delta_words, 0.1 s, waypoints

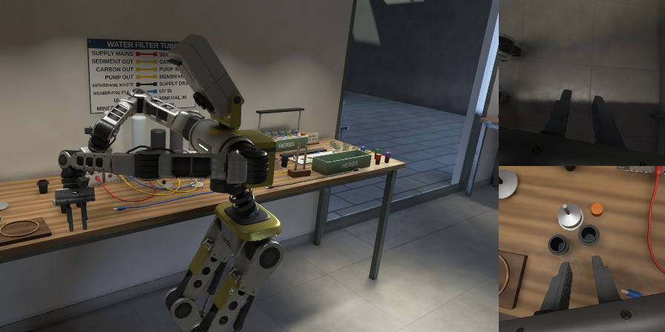R -561 567 1525, -42 87 26, 53 0 85, 27. L -485 635 1221, 19 91 -37, -89 0 -46, 27. Base. Camera 727, 2 31 95, 100 -7 0

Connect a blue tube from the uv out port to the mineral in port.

R right 1 tipaway 0 L away 1 cw 1 B447501478
